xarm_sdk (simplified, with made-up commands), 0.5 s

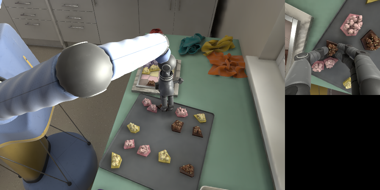R 779 -90 38, 0 -1 -100, 10 -99 1, 24, tips 0 -25 177, 15 23 179, -15 20 178. Base. Camera 634 -766 835, 3 69 -73, 100 -8 -3
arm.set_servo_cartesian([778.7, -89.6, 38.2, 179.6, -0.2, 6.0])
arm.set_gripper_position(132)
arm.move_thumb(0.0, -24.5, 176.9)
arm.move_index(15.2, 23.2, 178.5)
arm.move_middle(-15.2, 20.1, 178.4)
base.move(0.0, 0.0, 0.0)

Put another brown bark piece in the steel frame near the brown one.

arm.set_servo_cartesian([779.5, -88.9, 55.4, 179.6, -0.2, 5.5])
arm.set_gripper_position(45)
arm.move_thumb(0.0, -15.7, 174.9)
arm.move_index(15.2, 15.4, 176.9)
arm.move_middle(-15.2, 15.3, 176.4)
